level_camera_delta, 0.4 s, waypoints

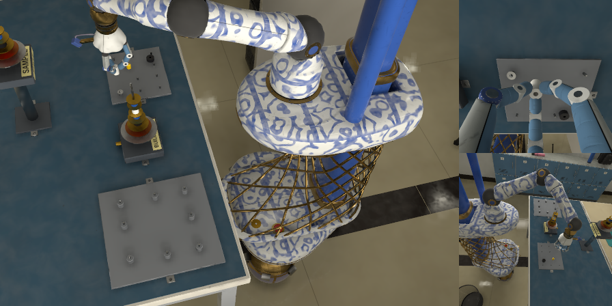R -304 1147 1115, -1 100 0, 25 0 97, 13, tips 0 -14 146, 13 7 146, -13 8 146. Base. Camera 2028, 3 82 58, 100 -3 0

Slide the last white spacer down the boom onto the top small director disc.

R500496500499500500487t500506497i493496496m507496496 B500500500
